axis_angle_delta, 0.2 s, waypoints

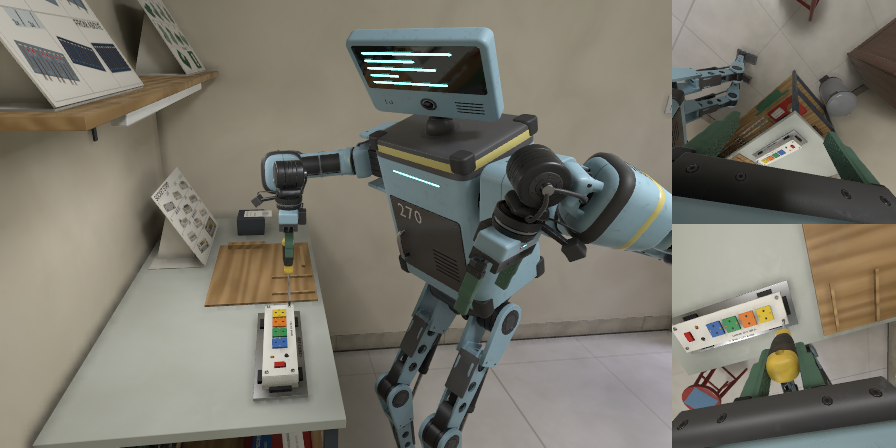R 397 -192 220, 1 0 -100, -47 -88 0, 31. L 341 401 362, 4 -25 -97, 98 18 0, 110. Base. Camera 881 819 715, -49 -79 -35, -85 52 2

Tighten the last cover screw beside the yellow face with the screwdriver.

right position: 0.2 0.0 1.8; rotation: 0.00 0.00 1.00 5.1; gripper: 2.2
left position: 0.0 0.0 0.0
base: 0.0 0.0 0.0
